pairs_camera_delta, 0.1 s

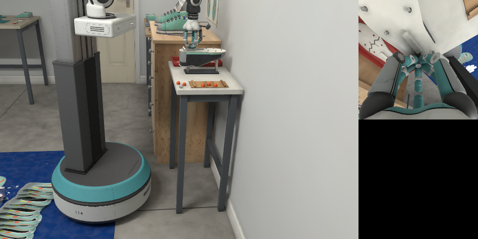R 71 -424 1836, -3 90 43, -99 1 -10, 15, tips 0 -15 145, 15 -5 145, 10 12 145, -9 12 145, -14 -5 145. Camera 1379, 3 -90 -43

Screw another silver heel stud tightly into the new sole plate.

position x=+0 y=+1 z=+0 grip=-15 thumb thumb_x=+0 thumb_y=+6 thumb_z=-3 index index_x=-11 index_y=+4 index_z=-6 middle middle_x=-5 middle_y=-8 middle_z=-5 ring ring_x=+6 ring_y=-8 ring_z=-5 little little_x=+11 little_y=+3 little_z=-6
